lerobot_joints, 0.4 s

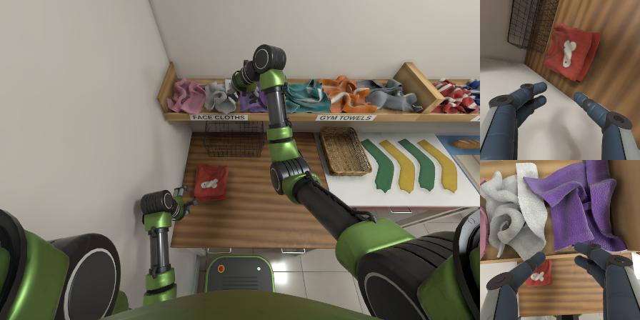R joints -14 44 89 34 -99 111, 718 -15 1274, 39 0 -92, 0 -100 0, 43, tips 0 -31 146, 12 30 146, -12 29 147. L joints 11 -24 128 11 -102 1, 404 239 997, 68 -3 -73, -71 -24 -66, 40, tips 0 29 146, 12 -28 147, -12 -28 147. Torso joints 777. Base. Head 0 57. Camera 103 1 1769, 54 0 -84, 0 -100 0
{"right_j1.pos": -13.9, "right_j2.pos": 44.1, "right_j3.pos": 88.8, "right_j4.pos": 33.9, "right_j5.pos": -98.7, "right_j6.pos": 111.2, "right_grip.pos": 34, "right_thumb_x.pos": 0.0, "right_thumb_y.pos": -31.1, "right_thumb_z.pos": 145.7, "right_index_x.pos": 11.5, "right_index_y.pos": 29.5, "right_index_z.pos": 146.3, "right_middle_x.pos": -11.5, "right_middle_y.pos": 29.5, "right_middle_z.pos": 146.6, "left_j1.pos": 10.8, "left_j2.pos": -24.1, "left_j3.pos": 128.0, "left_j4.pos": 11.2, "left_j5.pos": -101.8, "left_j6.pos": 1.1, "left_grip.pos": 32, "left_thumb_x.pos": 0.0, "left_thumb_y.pos": 29.4, "left_thumb_z.pos": 145.7, "left_index_x.pos": 11.5, "left_index_y.pos": -27.9, "left_index_z.pos": 146.6, "left_middle_x.pos": -11.5, "left_middle_y.pos": -28.0, "left_middle_z.pos": 146.8, "t1.pos": 777.1, "forward.pos": 0.0, "left.pos": 0.0, "turn_left.pos": 0.0, "pan.pos": 0.0, "tilt.pos": 57.2}

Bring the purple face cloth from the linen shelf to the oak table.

{"right_j1.pos": -14.5, "right_j2.pos": 45.3, "right_j3.pos": 85.2, "right_j4.pos": 31.4, "right_j5.pos": -98.5, "right_j6.pos": 111.3, "right_grip.pos": 27, "right_thumb_x.pos": 0.0, "right_thumb_y.pos": -26.1, "right_thumb_z.pos": 145.7, "right_index_x.pos": 11.5, "right_index_y.pos": 25.5, "right_index_z.pos": 146.3, "right_middle_x.pos": -11.5, "right_middle_y.pos": 24.5, "right_middle_z.pos": 146.7, "left_j1.pos": 10.8, "left_j2.pos": -24.0, "left_j3.pos": 127.9, "left_j4.pos": 11.2, "left_j5.pos": -101.8, "left_j6.pos": 1.1, "left_grip.pos": 32, "left_thumb_x.pos": 0.0, "left_thumb_y.pos": 29.2, "left_thumb_z.pos": 145.6, "left_index_x.pos": 11.5, "left_index_y.pos": -28.7, "left_index_z.pos": 146.5, "left_middle_x.pos": -11.5, "left_middle_y.pos": -27.8, "left_middle_z.pos": 146.9, "t1.pos": 777.1, "forward.pos": 0.0, "left.pos": 0.1, "turn_left.pos": 0.0, "pan.pos": 0.0, "tilt.pos": 57.2}
